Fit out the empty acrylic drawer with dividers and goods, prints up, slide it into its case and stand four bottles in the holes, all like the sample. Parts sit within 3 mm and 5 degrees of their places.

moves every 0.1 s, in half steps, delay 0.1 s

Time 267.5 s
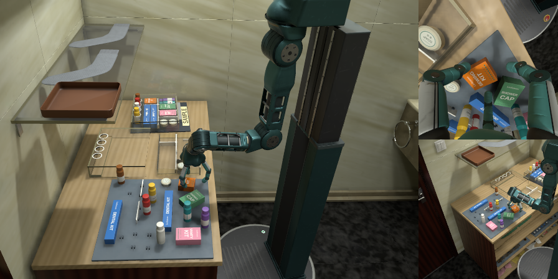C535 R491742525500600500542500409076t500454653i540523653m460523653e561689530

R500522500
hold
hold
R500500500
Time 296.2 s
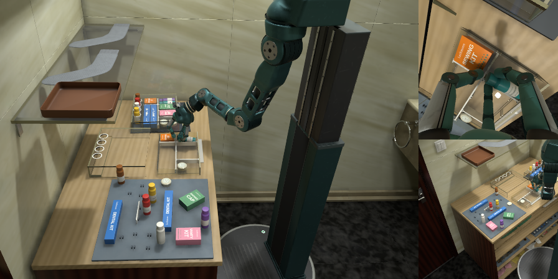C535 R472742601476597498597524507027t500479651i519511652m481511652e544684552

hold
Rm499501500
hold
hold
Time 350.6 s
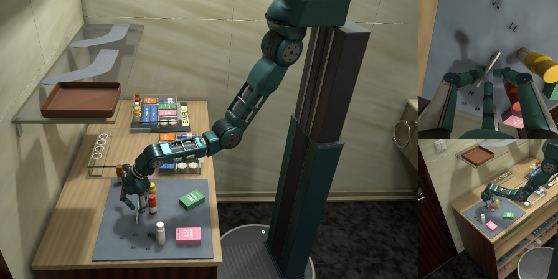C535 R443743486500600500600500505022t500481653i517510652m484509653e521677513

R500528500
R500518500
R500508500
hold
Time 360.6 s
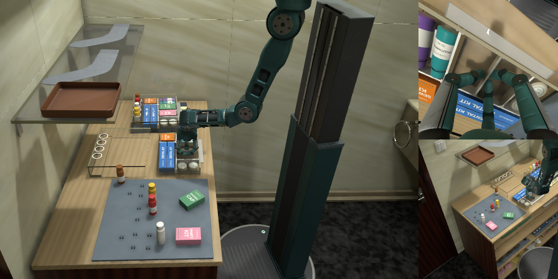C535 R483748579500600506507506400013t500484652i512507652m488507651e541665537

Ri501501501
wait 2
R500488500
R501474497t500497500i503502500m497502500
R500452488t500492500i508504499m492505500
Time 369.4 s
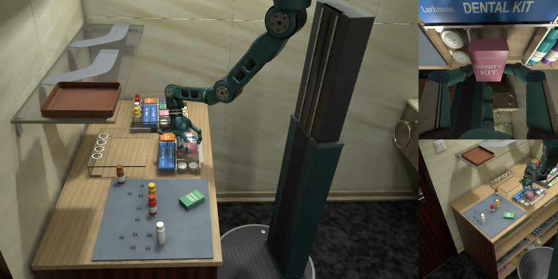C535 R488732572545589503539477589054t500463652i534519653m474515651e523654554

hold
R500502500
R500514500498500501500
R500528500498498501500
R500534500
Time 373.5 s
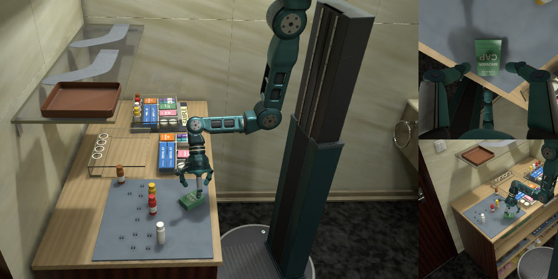C535 R496735507500600500483500599074t500455653i539523652m461522653e558666530

hold
R502516499
R502532499
R502540499
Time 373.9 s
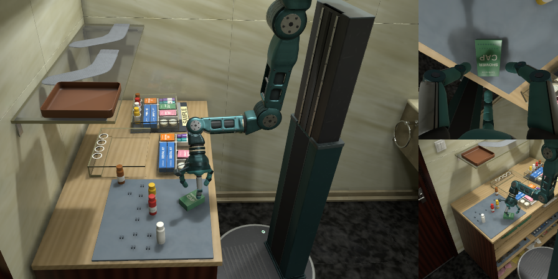C535 R496737507500600500483500599074t500455653i539523652m461522653e558666530

R500538500
R500530500
R498520501
R500510500
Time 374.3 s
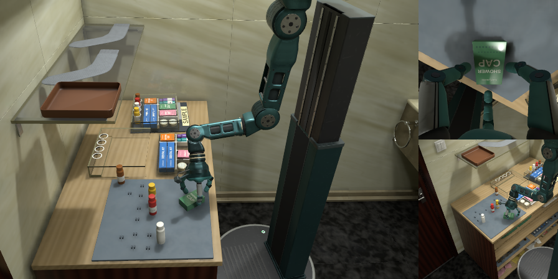C535 R496744506500600500483500599074t500455653i539523652m461522653e556666530

hold
hold
Rt500503500i498499500m503498500
Rt500505500i496498500m505497500
Rt500505500i496498500
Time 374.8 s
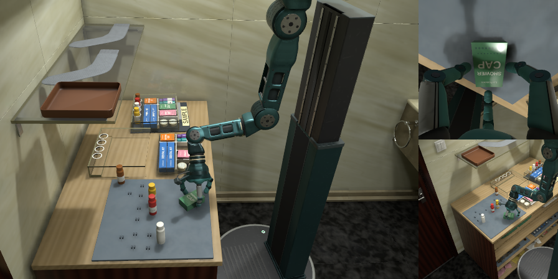C535 R496746506500600500483500599073t500456653i539522652m462522653e555666530

Rt500505500i496498500m505497500
Rt500505500i496498500m504498500
Ri496498500
Rt500502499m503498499
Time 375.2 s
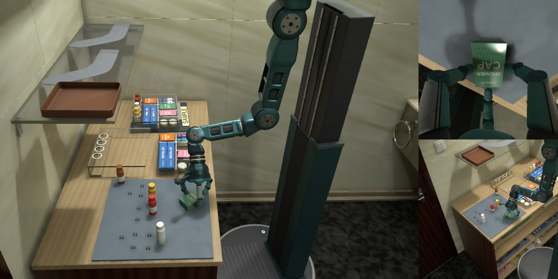C535 R496746506500600500483500599061t500462653i535520652m468519653e555666530

Rt500505498i492496498m507496498
hold
Rt500507499i492495498m505497499
hold
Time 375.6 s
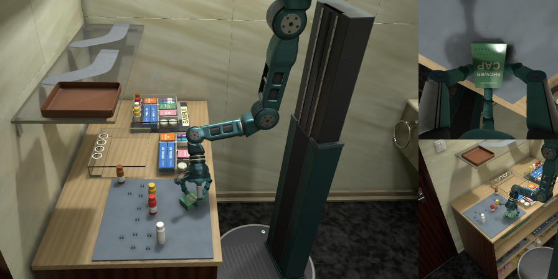C535 R496746506500600500483500599055t500463652i534520652m474515651e555666530

hold
hold
R500488500
R499472503499500503500
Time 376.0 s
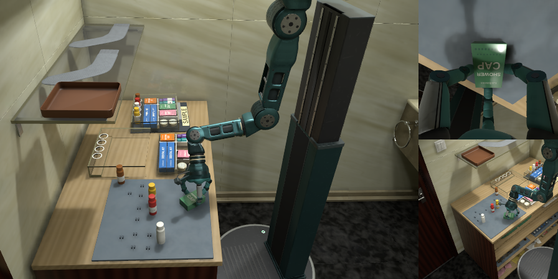C535 R496746506500600500483500599053t500463653i534519652m475514651e555666530

R497450515498500505500
R495436532497498511500
R488438561498484522500
R482452588503466530500
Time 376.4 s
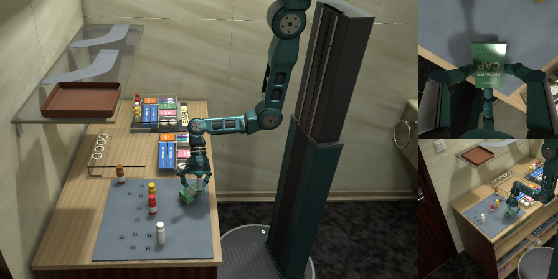C535 R496736510496600498483501599053t500463653i534519652m475514651e560666530

R483470594511448533500
R483482585520436532500
R483492576528432530500
R483496573534432525500
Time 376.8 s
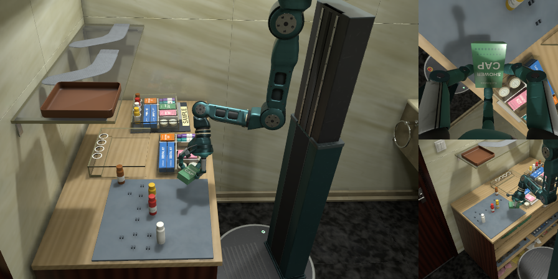C535 R492729527473596499453488587053t500463653i534519652m475514651e563666530

R486500570538432515500
R485500568543432508500
R484500566543432499500
R481500565544432492500
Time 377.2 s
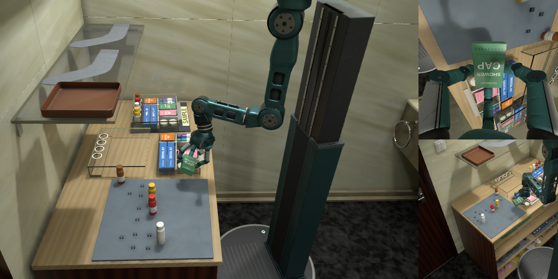C535 R488728542459591506422462549053t500463653i534519652m475514651e561666530

R481500565541432487500
R483500564539430483500
R484500566533430477500
R482500567526430469500
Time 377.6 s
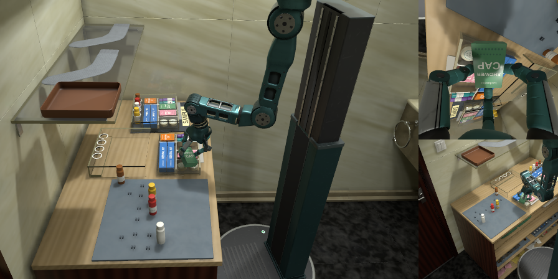C535 R484728556461591512408462494053t500463653i534519652m475514651e554666532

R481502568519432464500
R479502569513432461500
R479504573506430462500
R478508576501430465500
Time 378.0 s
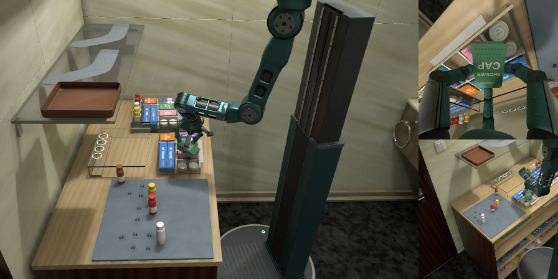C535 R481729570478597509418487445053t500463653i534519652m475514651e542664536

R482514574499436473500
R484518566497446481500
R489522543495464487500
R495520519497482490500
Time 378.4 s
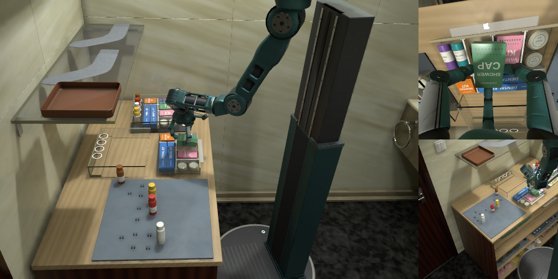C535 R478731585496600502449500414053t500463653i534519652m475514651e531660543

R497512504
R499504498500500500500
hold
hold
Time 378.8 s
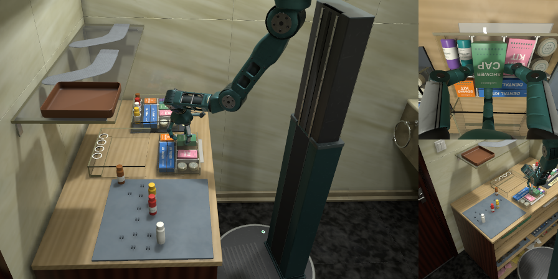C535 R477734588500600500457500410053t500463653i534519652m475514651e527658546

R502512503
R502524503
R502528503
R500526500
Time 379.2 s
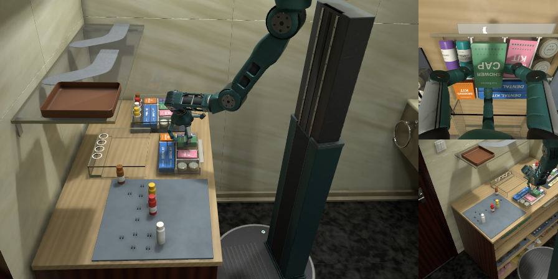C535 R477737588500600500456500410053t500463653i534519652m475514651e527658546

R500520500
R502512499t500504499i494497499
Rt500501500i498499500
R500502500t500499500i501500500m499500500
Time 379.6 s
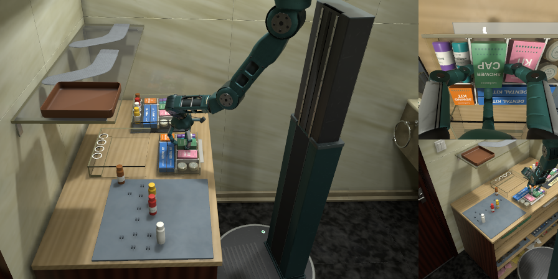C535 R478741588500600500456500410053t500463653i534520652m475514651e525657547

Rt500499500i501501500m498501500
Rt500498500i502501500
Rt500498500i502501500m497502500
Rt500495500i504503500m493504501
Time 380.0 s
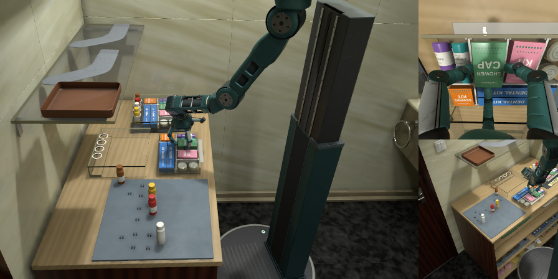C535 R478741588500600500456500410057t500461653i536521653m474515651e525656547

Rt500496500m491505501
Rt500498500m492505501
hold
hold
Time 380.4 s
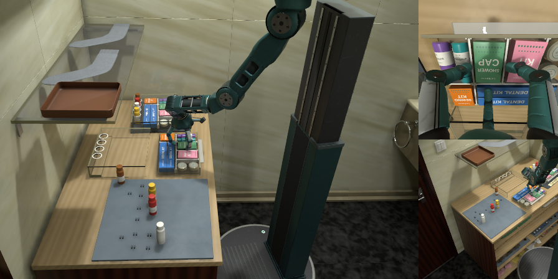C535 R478741588500600500456500410069t500457653i539523653m466520652e525656547

hold
R500490500
R501482497t500503500i498499500m502499500
R504472491t500509500i492496500m507496500
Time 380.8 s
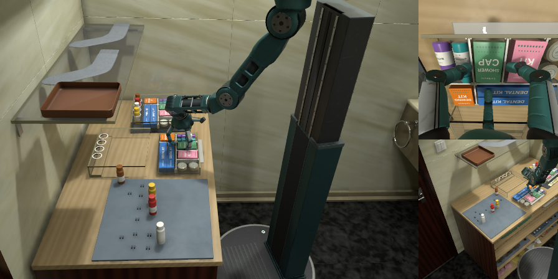C535 R477741588500600500456500410071t500457653i540523653m464521652e525657547

R507468480t500513500i490494500m510494500
R516474459t500513500i489494500m510494500
R527486437t500513500i489494500m510494500
R528498432t500512500i489494500m510494500
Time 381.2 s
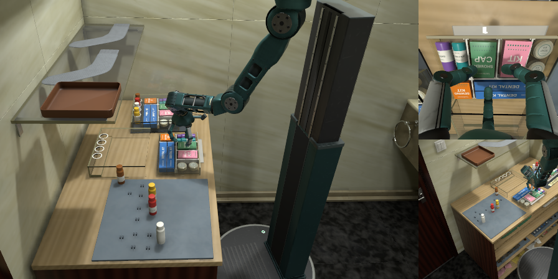C535 R479735584500600500456500410049t500469653i530518653m472516652e530660543

R523504439t500506500i489494500m509495500
R514508460t500504500i495497500m504497500
R509510479i495497500m503498500
R502508492t500507497i494496497m506497497
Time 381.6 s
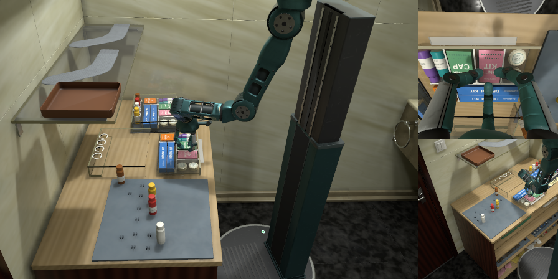C535 R484735571500600501456500410025t500480653i519511653m482510653e538663537

Rt500501500i498499500m501499500
Rt500499500
hold
hold
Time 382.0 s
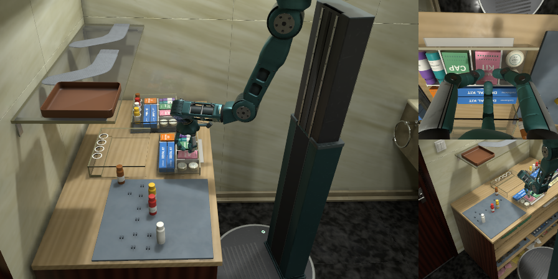C535 R485736570500600500456500410020t500482652i516509653m484509652e539663537

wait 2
R500502500
R500518500
R500532500
R500528500499500498500
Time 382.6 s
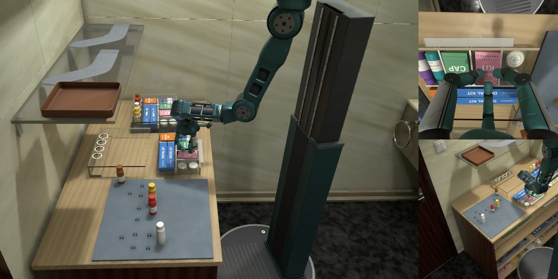C535 R485737570500600500456500410021t500482652i516509653m484509652e538663537

R500514500
hold
hold
R497502504
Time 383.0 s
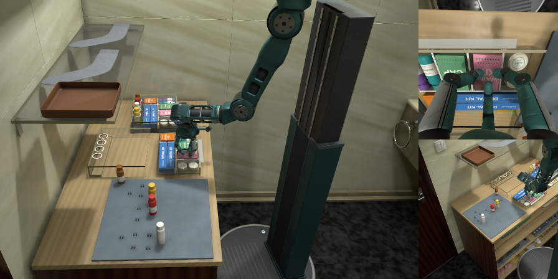C535 R485741570501600500456500410021t500482652i516509653m484509652e537663537

R495502507i499500500
hold
hold
hold
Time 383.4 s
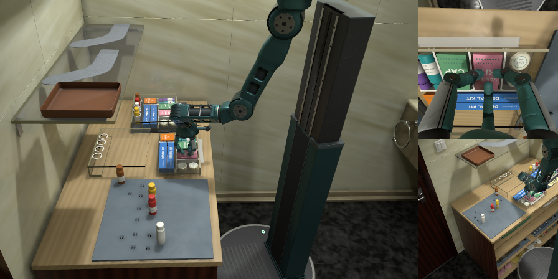C535 R484741571501600500456500410021t500482652i516509653m484509652e536662538

R500490500
R502474499t500497500i502501499m497501500
R510454501500498500500t500492500i507504500m493504500
R523442508499492498500t500487500i512507500m488507500
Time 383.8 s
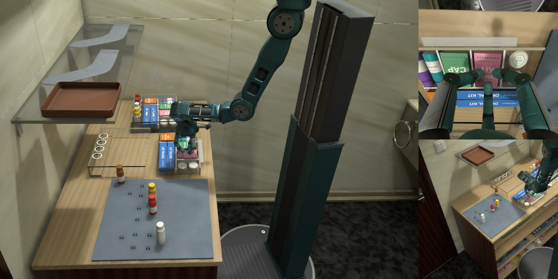C535 R484738571501600500456500410023t500480652i517510652m483510652e537663538

R545448516499468498500t500484500i515509500m485508500
R562462521500442500500t500483500i516509500m484509500
R568480524500426500500t500482500i516509500m484509500
R565492523500422500500t500482500i516509500m484509500
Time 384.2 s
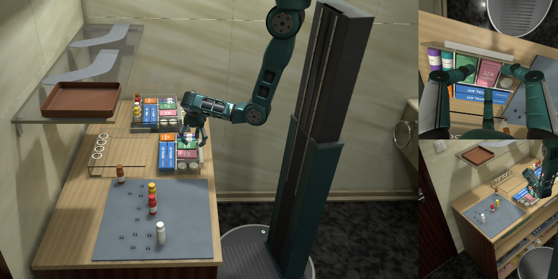C535 R494728575501600499484499401062t500460653i534519652m466520653e549666535

R563500522500424500500t500482500i516509500m484509500
R558504523501428502500t500487500i513508500m487507500
R550506520503440501500
R544508517503454501500t500497500
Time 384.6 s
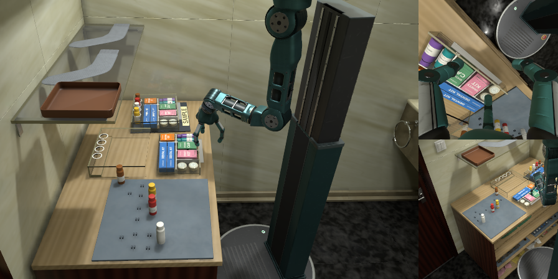C535 R506728580500600499536499407103t500440653i552530653m448530653e566666527

R531512510502468499500
R520514507500478500500
R509510504
R504504503500496500500
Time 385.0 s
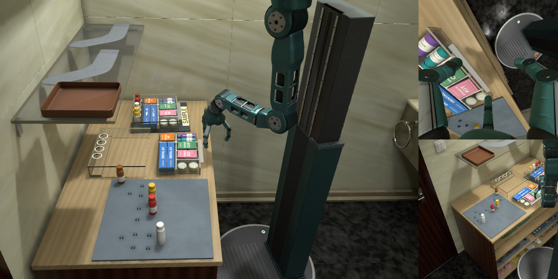C535 R512730582500600500555500417107t500438653i554531653m447531653e570666523

R500502500
hold
R500504500
R499522498
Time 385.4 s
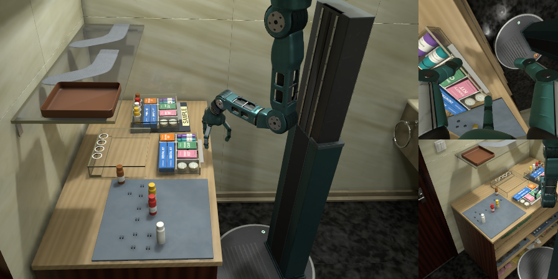C535 R512731582500600500556500417107t500438653i554531653m447531653e570666522

R496544497
R496556497
R499554498
R500546500
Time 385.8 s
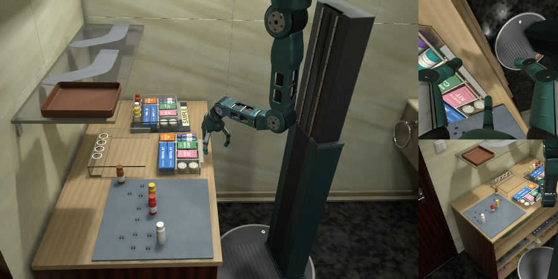C535 R512740582500600500556500417107t500438653i554531653m447531653e569666523

R499534498
R490516499502500499500
R478504498
R466500496500502500500
